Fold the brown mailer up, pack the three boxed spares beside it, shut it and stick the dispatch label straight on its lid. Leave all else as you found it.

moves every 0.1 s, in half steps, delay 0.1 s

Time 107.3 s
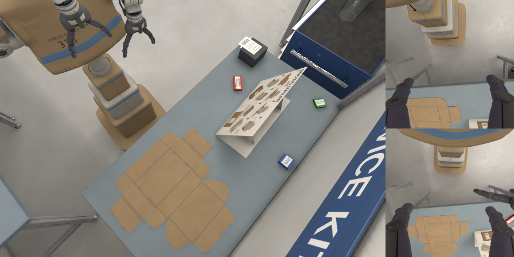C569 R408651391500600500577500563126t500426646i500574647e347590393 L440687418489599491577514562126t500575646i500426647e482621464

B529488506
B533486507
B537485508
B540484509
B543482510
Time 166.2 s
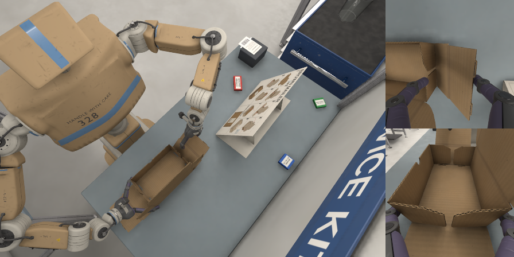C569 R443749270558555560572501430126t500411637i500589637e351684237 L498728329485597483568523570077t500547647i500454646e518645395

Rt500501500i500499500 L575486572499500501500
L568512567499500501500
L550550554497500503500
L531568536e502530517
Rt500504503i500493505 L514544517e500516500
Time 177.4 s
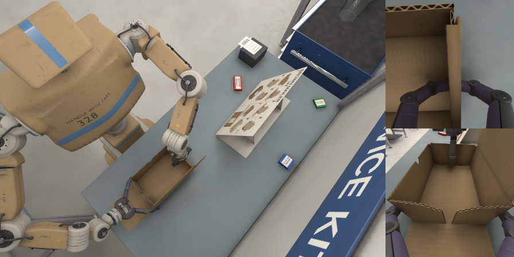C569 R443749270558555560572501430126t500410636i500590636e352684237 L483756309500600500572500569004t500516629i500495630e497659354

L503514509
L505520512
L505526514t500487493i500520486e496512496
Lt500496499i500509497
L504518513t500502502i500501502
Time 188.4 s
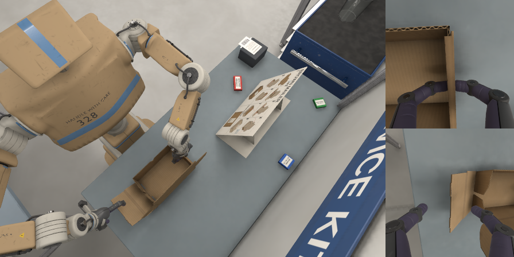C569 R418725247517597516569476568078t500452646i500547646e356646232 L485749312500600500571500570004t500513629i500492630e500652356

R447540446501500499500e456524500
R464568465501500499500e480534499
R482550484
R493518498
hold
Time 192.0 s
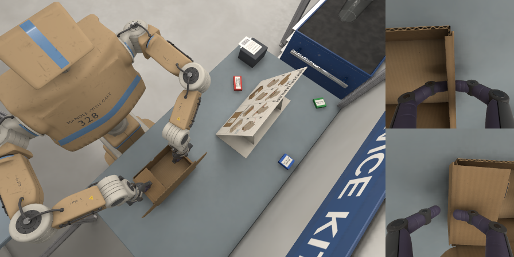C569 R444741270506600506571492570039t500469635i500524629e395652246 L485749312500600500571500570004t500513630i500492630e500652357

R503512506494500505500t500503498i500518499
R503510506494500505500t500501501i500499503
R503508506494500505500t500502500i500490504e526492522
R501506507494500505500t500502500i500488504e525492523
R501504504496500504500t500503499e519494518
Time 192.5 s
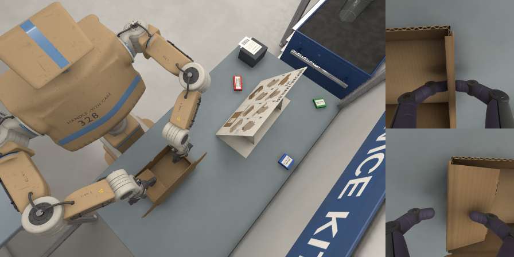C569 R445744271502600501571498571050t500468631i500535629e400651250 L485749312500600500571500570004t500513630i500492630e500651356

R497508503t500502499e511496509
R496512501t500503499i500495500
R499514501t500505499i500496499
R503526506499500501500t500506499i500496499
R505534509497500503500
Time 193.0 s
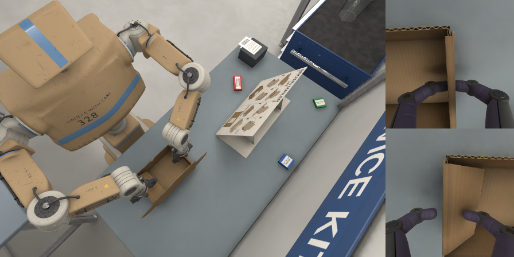C569 R446746272500600500571500571038t500473630i500528629e402651252 L485749312500600500571500570004t500513630i500492630e500652356

R503538509496500504500
R498538504496500504500t500502500i500498501
R497534503496500504500i500497500
R499526501t500503499i500496499
R497514500t500504499i500495499
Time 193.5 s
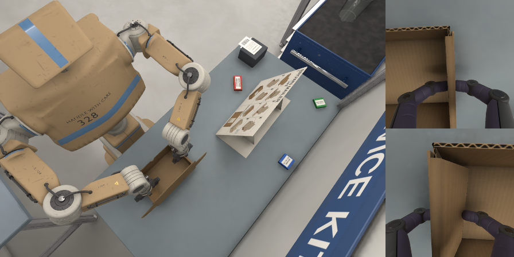C569 R447756273497600497571505570033t500477629i500526629e407659257 L485749312500600500571500570004t500513630i500492630e500652357

R494506497502500496500t500505499i500494499
R492500497503500494500t500505499
R492498497506500495500t500505499i500494499
R493498496509500492500t500505499i500492498
R493496496510500490500i500490496
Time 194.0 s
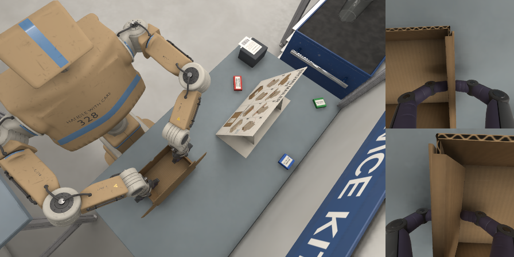C569 R446758272500600499571501571027t500481628i500524629e404659254 L485749312500600500571500570004t500513630i500492630e500652357

R492494494510500490500t500505499i500488495
R493494496510500490500t500505499i500487494
R493492496507500490500i500486494
R492490497506500492500t500506498i500485493
R493490498i500484492
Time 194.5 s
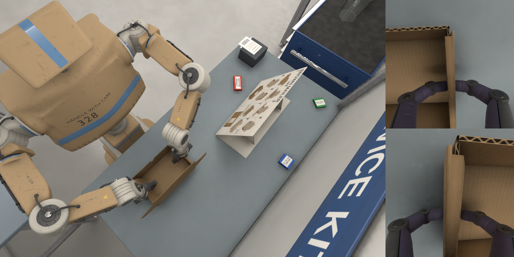C569 R445757271509599508570488570023t500484628i500523630e395660246 L485749312500600500571500570004t500513630i500492630e500652356

R496492498t500506497i500482491
Rt500507497i500481490
hold
R496496498t500508497i500480489
Rt500509496i500480488
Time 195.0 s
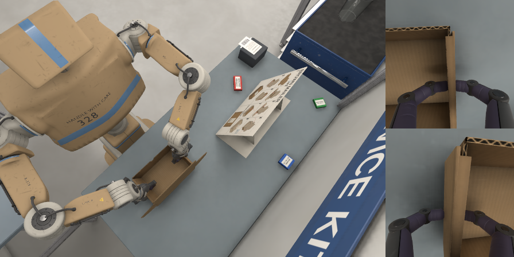C569 R445756271510599509570486570020t500485628i500521630e395660246 L485749312500600500571500570004t500513630i500492630e500652356

Rt500509496i500480488
Rt500506498i500488494
Rt500499500i500499500
Rt500496501i500506502
Rt500494501i500507501
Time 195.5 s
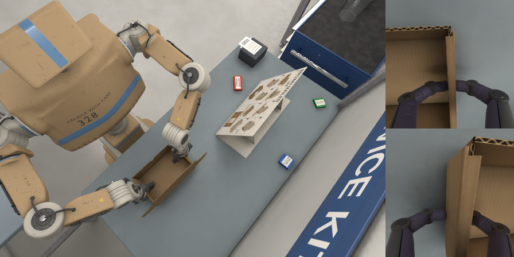C569 R445756271510599509570486570013t500487628i500516629e394660246 L485749312500600500571500570004t500513630i500492630e500652357

hold
Rt500496500i500502500
Rt500496501
Rt500496501i500500501
R501492504497500503500t500497501
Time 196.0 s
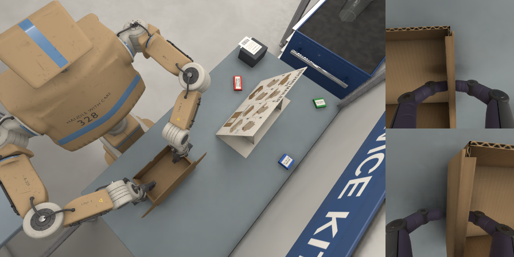C569 R445756271510599509570486570025t500481629i500522630e394660245 L485749312500600500571500570004t500513630i500492630e500652357

R507474510488500514500
R511468515482500519500t500499500
R509490513485500514500
R503518506
R499526501
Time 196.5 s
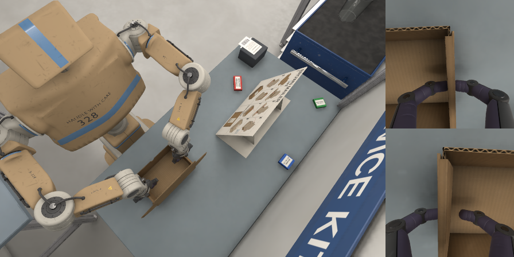C569 R446752272500600501571499571028t500477630i500523631e403656253 L485749312500600500571500570004t500513630i500492630e500652356

R494522500t500505498i500493497
R493510498t500512495i500482491
R493502496t500518491i500474484 Lt500483487
R494496497t500516492i500477486
R493492498t500516492i500479487e497492497
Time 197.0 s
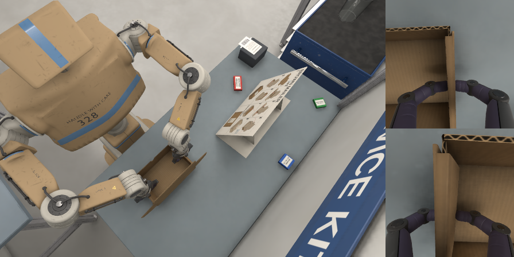C569 R445757271500600500571500571011t500485627i500512626e403660253 L485749312500600500571500570004t500513630i500492630e500652357

R496490498t500514494i500484493e499490499
R496490498t500515493i500482492
R494492500t500516491i500480489
R496494501t500517489i500478486
R497494500t500518488i500477485
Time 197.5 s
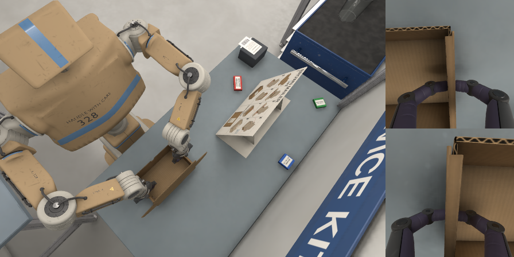C569 R445756271500600500571500571004t500489629i500510628e402658252 L485749312500600500571500570004t500513629i500492630e500652357

hold
hold
Rt500517486i500475483
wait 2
R496498501
R494498500
hold
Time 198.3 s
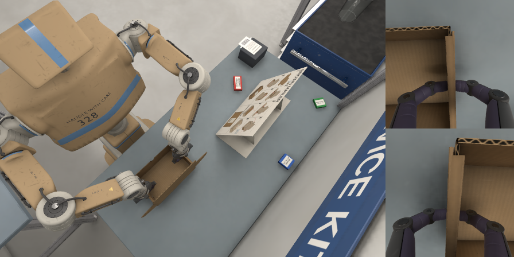C569 R444756271500600500571500571004t500490630i500510629e402658252 L485749312500600500571500570004t500513629i500492630e500652357

hold
R497504500
R497512500
R496518501
R497522503t500513490i500480489
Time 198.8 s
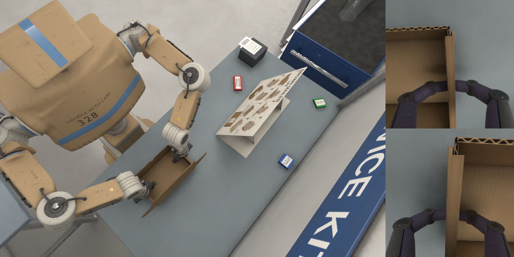C569 R444757271501600500571500571004t500490629i500511628e402659252 L485749312500600500571500570004t500513629i500492630e500652356

Rt500505498i500492498
R496514501t500499501i500500501
R496506501t500497502i500502501
R497494503t500495502i500505501
R499482501t500488502i500511501
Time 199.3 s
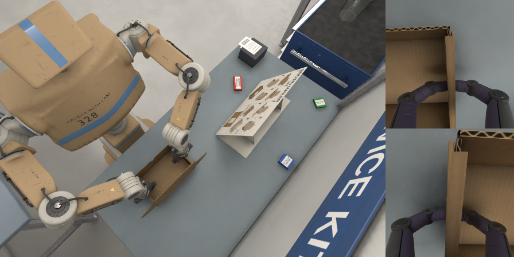C569 R444758271500600500571500571010t500487629i500513629e402659252 L485749312500600500571500570004t500513629i500492630e500652356

R499472501t500491501i500512501
R498446504499500501500i500508501
R500420506496500504500t500499500i500502501
R501406504494500505500e509428513
R504412507496500507500i500498500e513424523
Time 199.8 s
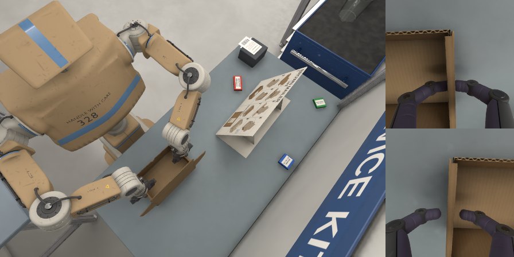C569 R444743271499600497571503571028t500478630i500523631e402649252 L485749312500600500571500570004t500513629i500492630e500652357

R518446522496500507500e530454541
R530484535496500507500e545492554
R526514528496500504500e538514544
R512528516
R503532506
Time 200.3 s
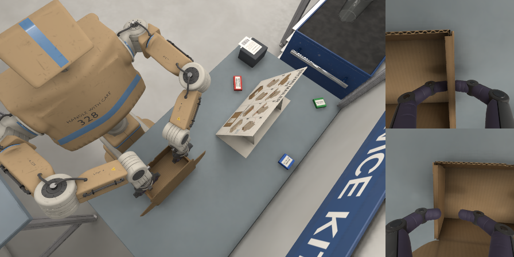C569 R450739276494600494571509570027t500478630i500521631e410645262 L485749312500600500571500570004t500513629i500492630e500652356

R497530503500500500500
R496524501
R496528501t500498503
R497526503
Rt500497507
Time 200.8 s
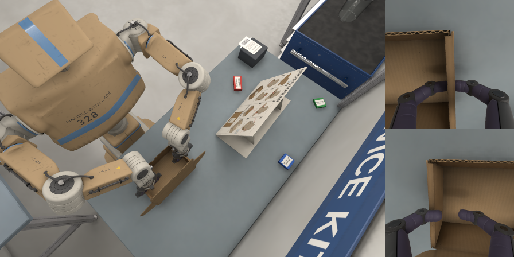C569 R450743276493599492571511570025t500480624i500521631e411647264 L485749312500600500571500570004t500513629i500492630e500652356

Rt500496508
Rt500496509
R497516503t500496510 Lt500487491i500520486
R497492503t500495511 Lt500495497i500508496
R493468501 L497496500t500501500i500499500
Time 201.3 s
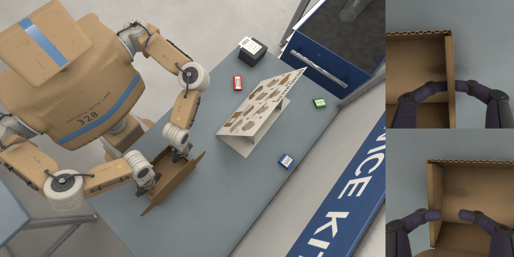C569 R450742276493599492571511570026t500479628i500521631e412647264 L485749312500600500571500570004t500513629i500492630e500652356

R479462495506500495500t500496506 L499492501t500503500i500497500
R466464493506500495500t500500499 L496486501t500505500i500495500
R461470493506500495500t500503496 L494472503t500511500i500486500
R462472492506500495500t500503495 L497454503i500488500
R461472490504502496500t500502496e461468470 L501434510t500504500i500492500
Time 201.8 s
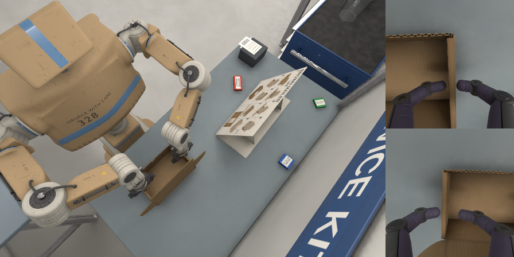C569 R443734274497600496571504570027t500477632i500521631e402641254 L485744312500600500571500570025t500523630i500481630e500648357

R462474492504502496500e463460477 L501422521t500499500
R462472492506500497500 L497426544
R465474492504500499500 L494440555e521452543
R479484495501500499500 L494466538t500499500e512468527
L498488515
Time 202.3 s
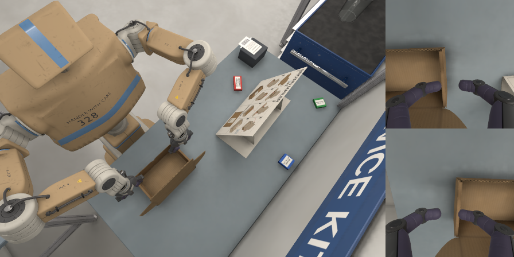C569 R435728272501600500571500570027t500478630i500521631e393634248 L485728321501600499571500570027t500522630i500479630e505636366

R499498501
hold
L497498503
hold
Lt500502503i500498503
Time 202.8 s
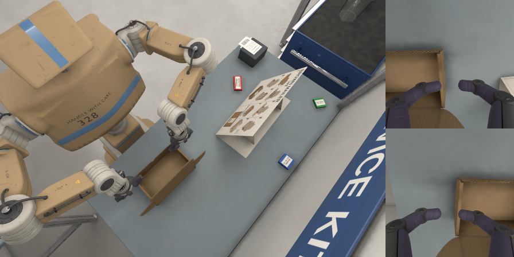C569 R435728272500600500571500570027t500478630i500521631e393634248 L485728322500600500571500570026t500522630i500479630e505636366

Lt500513511i500487511
Lt500530517i500468517
Lt500541514i500459514
Lt500539505i500464506
Lt500525499i500474499
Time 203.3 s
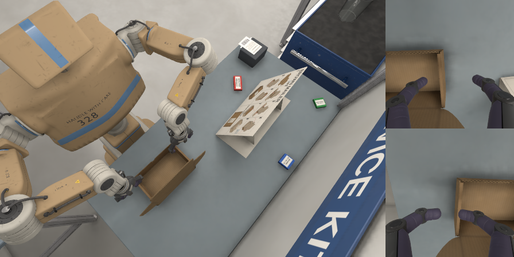C569 R435728272500600500571500570027t500478630i500521631e393634248 L485728322500600500571500570095t500556648i500445648e505636366

Lt500512498i500487498
hold
hold
hold
R499494501e500510494 L499492501e503506500
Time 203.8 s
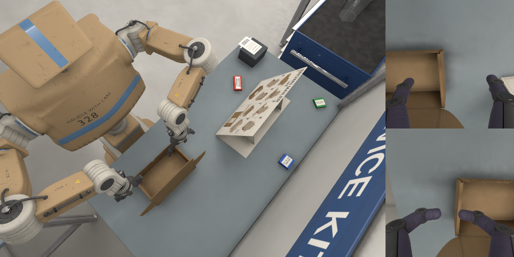C569 R435728272500600500571500570027t500478630i500521631e393634248 L485728322500600500571500570126t500575646i500427646e505636366

R499480501e499518487 L499480501e508512500
R499464501e498512486 L499464501e511508500
R499450501e499502490 L497450503e510500502
R497448503e499498493 L497448503e506494500
R497456503e502492496 L497456503e501486499
